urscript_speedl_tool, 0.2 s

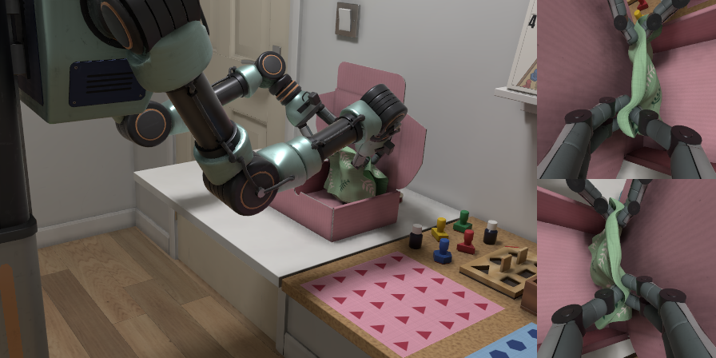R 234 420 1275, 7 65 76, 71 -56 41, 0, tips 0 -10 145, 12 2 148, -12 4 145. L 171 420 1368, 70 69 -16, -65 54 -53, 0, tips 0 10 145, 12 -3 147, -12 -5 146. Base. Camera 561, 1 35 94, 100 -3 0

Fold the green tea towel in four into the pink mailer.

speedl(in_tool([-0.041, -0.075, 0.047, 0.24, -0.07, 0.15]), a=5) # right
rq_move(255) # right
set_thumb([0.000, 0.000, 0.000]) # right
set_index([0.000, 0.000, 0.000]) # right
set_middle([0.000, 0.000, 0.000]) # right
speedl(in_tool([-0.038, 0.075, 0.051, -0.25, -0.08, -0.12]), a=5) # left
rq_move(255) # left
set_thumb([0.000, 0.000, 0.000]) # left
set_index([0.000, 0.000, 0.000]) # left
set_middle([0.000, 0.000, 0.000]) # left
set_base([0.000, 0.000, 0.00])
